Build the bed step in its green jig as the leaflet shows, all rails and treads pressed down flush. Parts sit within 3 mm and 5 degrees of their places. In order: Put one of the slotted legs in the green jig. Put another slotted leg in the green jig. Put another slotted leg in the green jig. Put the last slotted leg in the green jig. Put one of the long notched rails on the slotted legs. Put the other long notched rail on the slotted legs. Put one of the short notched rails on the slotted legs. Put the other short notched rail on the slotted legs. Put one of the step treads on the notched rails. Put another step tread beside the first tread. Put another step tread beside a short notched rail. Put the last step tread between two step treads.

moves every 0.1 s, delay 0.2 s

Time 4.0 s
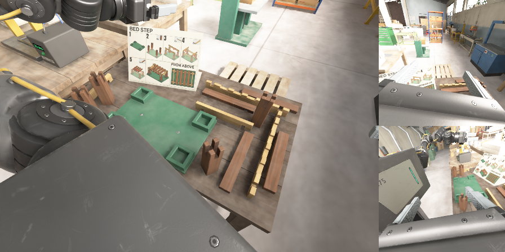C552 R566556275410526535536501593110e639580204 L480542393560518578576518437110e376527323 E545553

hold
hold
hold
hold
hold
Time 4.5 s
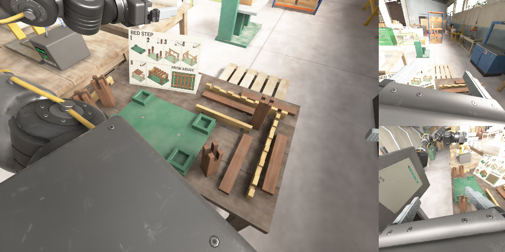C552 R566557275410526535536501593110e638581204 L480544393560518578576517437110e376528323 E545553

E491500
E467500
E434501
E399501
E373501
E361501
E363501
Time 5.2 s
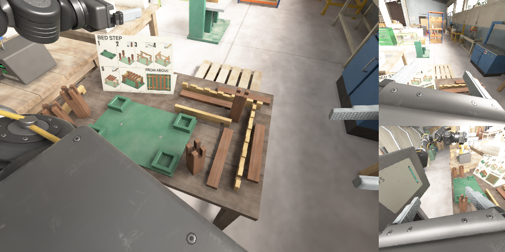C553 R551557292404526509509501600110e641581243 L436544381536518591590517461110e356528285 E529553

E380501
E411501
E447501
hold
hold
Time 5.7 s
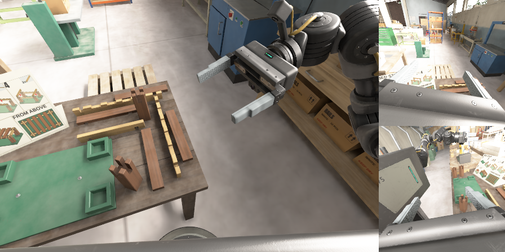C553 R506557310417526450449501586110e607581324 L361543315475518595596517522110e352527190 E493553

hold
hold
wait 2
R503501502499502499500 L499503501500500498500
R505504506499504499496 L498508503499500496500
R510507512498508497500 L496516507498499493500
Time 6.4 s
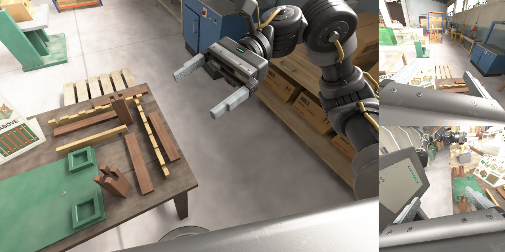C553 R502557311420526446444501583110e602581330 L356543307470518594595517527110e355528182 E490553

R514510517496511496494 L495524510497499490500
R520513522495515494500 L495532515496499486500
R523517526494517494500 L497539518495500483500
R524518528494519493500 L500543520494500482500
R524518529493519493496 L504545521493500482500
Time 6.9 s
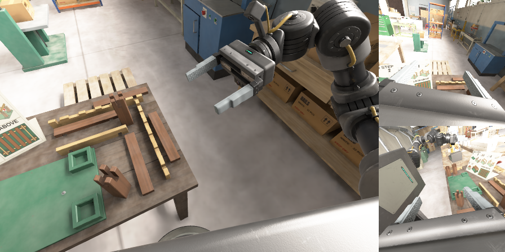C553 R508561318413529459460509591104e614582323 L354554312473527592596503527110e350530189 E490553

R524518529493519493500 L510546523492501483500
R525518529494519493500 L515546523490502484500
R525519528494519493500 L522546523489503485500
R526518528494518493496 L527544521488503486500
R526518528493519493500 L533544519486504488500
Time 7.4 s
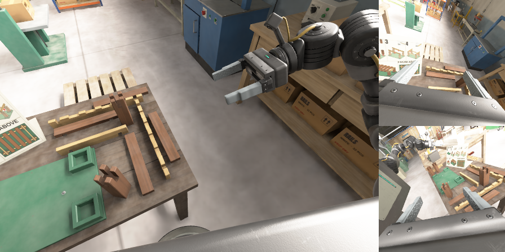C553 R521570332408536485493523597100e627581312 L358577323486546587594478527110e343541206 E490553

R526518529493519492500 L536541517485505490500
R526519528493519492500 L538539514484506492500
R527519529494519493496 L539536509484506495500e503534555
R527519528494519493500 L538534503483506498500e506524554
R528518527494519493500 L536530498482506501500e508513554
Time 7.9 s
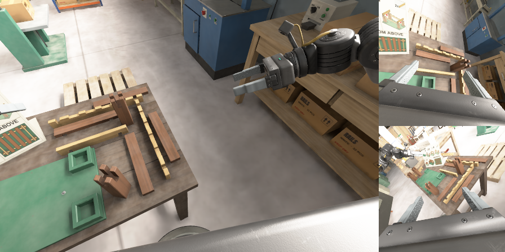C553 R534580346412547509527533590092e635578304 L375598332502567574591468526110e341561232 E490553

R528518527494519493500 L530525494482505503500e510503552
R528519527494519492496 L524521490483505506500e511491548
R527518527494519492500e505488498 L517517487483504508500e508475541
R527517526494518493500e505486498 L509513485485503510500e507461534
R528517526494519493500e504491498 L503508484487502510500e508457527
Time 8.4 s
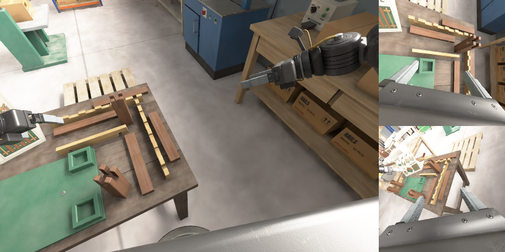C553 R547589360425559530558537573088e638575302 L391611329505586551594479526110e345560255 E490553

R529519525494519493496e500492503 L500505484489501509500e508463521
R529519526494519493500e500488505 L498503488492500507500e507473516
R529518526493519493500e499487507 L497502493495500505500e505483511
R528517525493519493500e497486509 L498501497497500502500e503491506
R528518525494519492496e495487510
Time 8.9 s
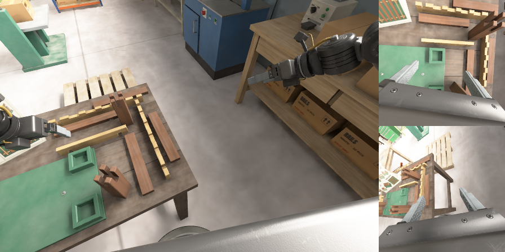C553 R561598373444571543581535546084e639570303 L391614323492593535597498526110e349544265 E490553

R528518525494519492500e494484512
R529518525494519492500e492483514
R530518525494519493500e491486514
R529518524494519493496e488487516
R529518523493519493500e486485518
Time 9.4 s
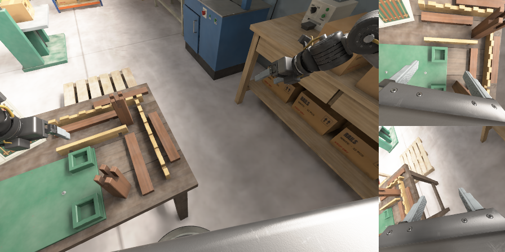C553 R576607386469582549595528513080e636563309 L391614322491594533597500526110e349543265 E490553

R528517523493519492500e483485520
R528517523494519492500e479487522
R528517524494519492496e478488522
R529518523494519493500e473490524
R528517523494518493500e470490525
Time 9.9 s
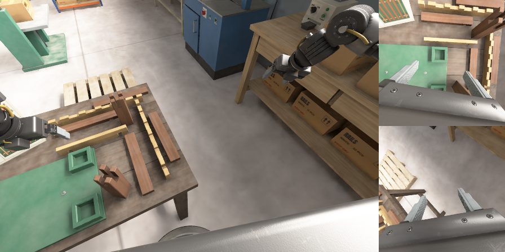C553 R592617398498590544596514476072e627556318 L391615322491594533597500526110e349543265 E490553

R524515520494517493500e469491524
R521513517495514494500e470497521
R514508512497510496500
R509506507498507497500
R504503503
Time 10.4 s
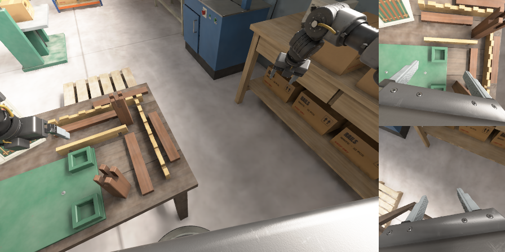C553 R603623407516593534588502452072e614553329 L391614322491594533597500526110e349543265 E490553

hold
hold
hold
hold
hold
B499500504
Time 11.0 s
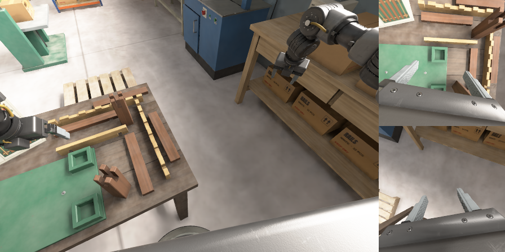C553 R605625409519593532586500448072e611553330 L391614322491594533597500526110e349543265 E490553

B497500513
L500500499 B495500524
R498499499 L499500498 B493500534
L498500498 B491500544
R498499500 B490499553
L499500499 B488499561
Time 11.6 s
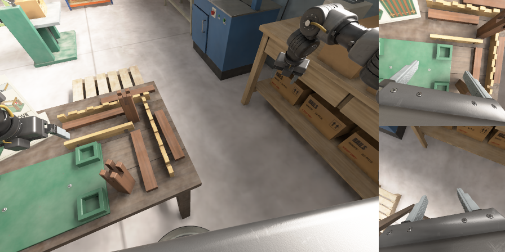C553 R605625409519593532586500448072e609553331 L391614322491594533597500526110e348543262 E490553

R498499500 L499500499 B486499567
B485499572
R499499499 L500499498 B484499578
B484499581
B483499583
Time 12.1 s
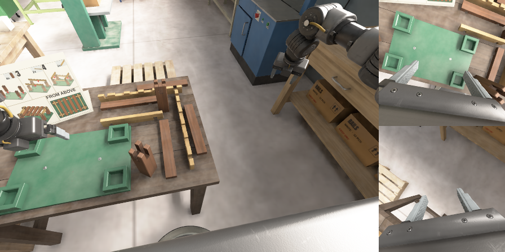C553 R604625409519593532586500448072e607553332 L391614322491594533597500526110e348543259 E490553

R500500500 B483499584
L500500499 B483499584
B483499582
B484499579
B485499575
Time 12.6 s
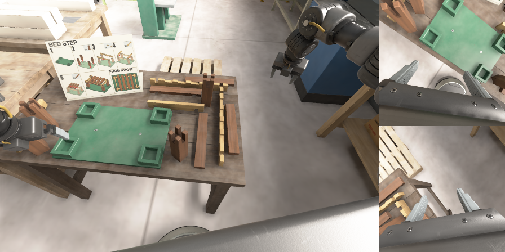C553 R604625409519593532586500448072e607553333 L391615322491594533597500526110e348543259 E490553

R501500500 B486499568
L501499501 B487499561
R502500500 B489499554
R502500499 B491499544
L501500501 B492499536
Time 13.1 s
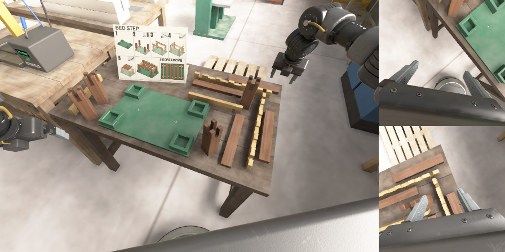C553 R604625409519593532586500448072e609553332 L391614322492594533597500526110e349543262 E490553

B494500525
R502500500 L502500501 B497500515
R503500499 L502500502
hold
hold
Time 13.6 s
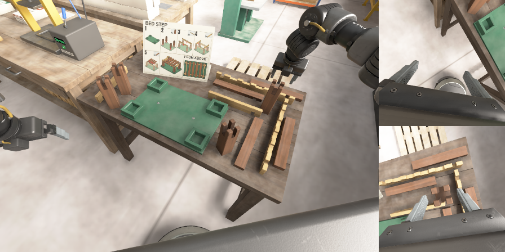C553 R605624409519593532586500448072e611553331 L391614322492594533597500526110e350543265 E490553

hold
hold
R500504501
R501510503
R501521504
